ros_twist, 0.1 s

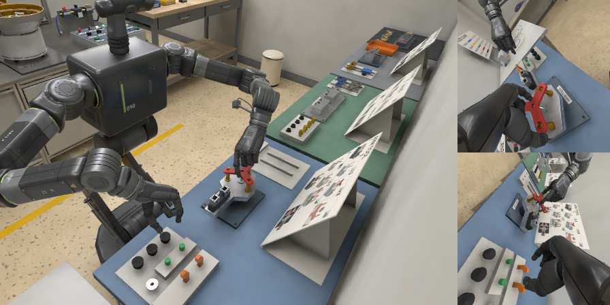R 490 -276 997, 41 -11 -91, 26 96 0, 22, tips 15 21 124, 15 73 125, 6 44 74, -10 41 66, -21 39 60. L 511 52 973, 19 0 -98, 0 100 0, 48, tips 15 -5 125, 15 -90 125, 6 -45 63, -11 -43 56, -22 -42 51. Base. Camera 847 -593 1613, -42 66 -63, 81 58 7

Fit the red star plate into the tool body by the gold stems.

right_twist: {linear: {x: 0.000, y: 0.000, z: 0.000}, angular: {x: 0.00, y: 0.00, z: 0.00}}
right_gripper: {position: 0.023}
right_thumb: {thumb_x: 0.000, thumb_y: 0.000, thumb_z: 0.000}
right_index: {index_x: 0.000, index_y: 0.000, index_z: 0.000}
right_middle: {middle_x: 0.000, middle_y: 0.000, middle_z: 0.000}
right_ring: {ring_x: 0.000, ring_y: 0.000, ring_z: 0.000}
right_little: {little_x: 0.000, little_y: 0.000, little_z: 0.000}
left_twist: {linear: {x: 0.001, y: 0.001, z: -0.024}, angular: {x: 0.00, y: 0.00, z: 0.00}}
left_gripper: {position: 0.033}
left_thumb: {thumb_x: 0.000, thumb_y: 0.000, thumb_z: 0.000}
left_index: {index_x: 0.000, index_y: 0.000, index_z: 0.000}
left_middle: {middle_x: 0.000, middle_y: 0.000, middle_z: 0.000}
left_ring: {ring_x: 0.000, ring_y: 0.000, ring_z: 0.000}
left_little: {little_x: 0.000, little_y: 0.000, little_z: 0.000}
cmd_vel: {linear: {x: 0.000, y: 0.000}, angular: {z: 0.00}}
